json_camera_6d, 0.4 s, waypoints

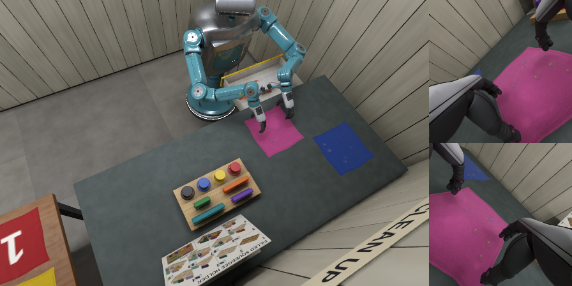R 240 -111 1337, -6 42 91, 48 81 -34, 83, tips 15 -2 125, 21 95 125, 4 97 125. L 398 -188 1382, -5 42 91, -48 -81 34, 84, tips 16 3 125, 21 -96 126, 5 -97 125. Base. Camera 2016, 6 -42 -91
{"right": {"position": [0.240, -0.111, 1.337], "rotation": [0.875, -0.418, 0.247, 0.482, 0.807, -0.342], "gripper": 0.083, "thumb": [0.015, -0.002, 0.125], "index": [0.021, 0.095, 0.125], "middle": [0.004, 0.097, 0.125]}, "left": {"position": [0.398, -0.188, 1.382], "rotation": [-0.877, 0.415, -0.242, -0.478, -0.809, 0.342], "gripper": 0.084, "thumb": [0.016, 0.003, 0.125], "index": [0.021, -0.096, 0.126], "middle": [0.005, -0.097, 0.125]}, "base": [0.000, 0.000, 0.000]}

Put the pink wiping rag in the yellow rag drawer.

{"right": {"position": [0.255, -0.090, 1.334], "rotation": [0.871, -0.425, 0.245, 0.488, 0.798, -0.354], "gripper": 0.070, "thumb": [0.015, 0.005, 0.125], "index": [0.021, 0.086, 0.125], "middle": [0.004, 0.089, 0.125]}, "left": {"position": [0.412, -0.162, 1.377], "rotation": [-0.877, 0.416, -0.242, -0.478, -0.808, 0.345], "gripper": 0.071, "thumb": [0.016, -0.005, 0.124], "index": [0.021, -0.090, 0.126], "middle": [0.005, -0.089, 0.125]}, "base": [0.000, 0.000, 0.000]}
